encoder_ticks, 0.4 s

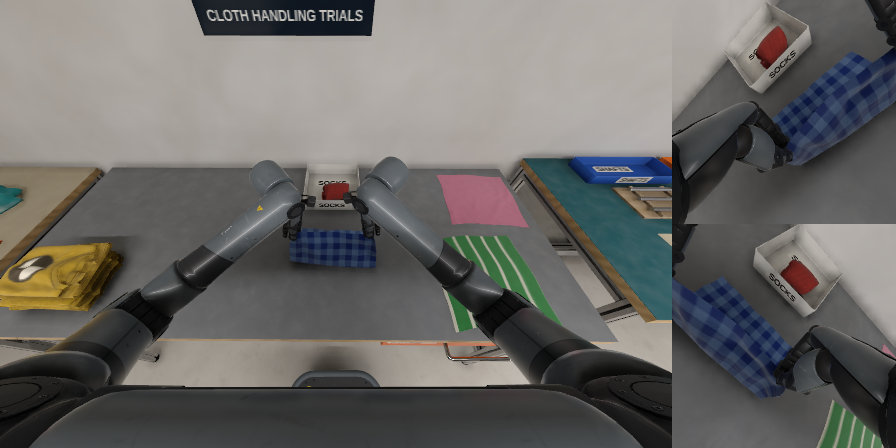R joints 28 25 -36 107 30 -103 44, 513 -96 922, -42 -5 -90, 90 8 -43, 0, tips 15 43 123, 24 48 124, 6 50 125, -13 48 121. L joints 28 33 -37 111 36 -98 45, 508 122 918, -41 4 -91, -90 9 42, 0, tips 16 -42 123, 24 -51 125, 6 -46 124, -13 -47 121. Torso joints 714. Base. Head 0 52. Camera 126 0 1461, 62 0 -79, 0 -100 0
2368,2331,1643,3265,2392,878,2543,0,15,43,123,24,48,124,6,50,125,-13,48,121,2362,2427,1624,3307,2460,927,2560,0,16,-42,123,24,-51,125,6,-46,124,-13,-47,121,714,0,0,2048,2047,2640

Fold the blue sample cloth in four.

2455,2289,1652,3089,2450,882,2512,0,22,78,104,22,27,112,6,37,118,-13,48,121,2440,2380,1626,3145,2515,918,2537,0,22,-76,104,22,-26,113,6,-37,118,-13,-47,121,714,0,0,2048,2048,2640
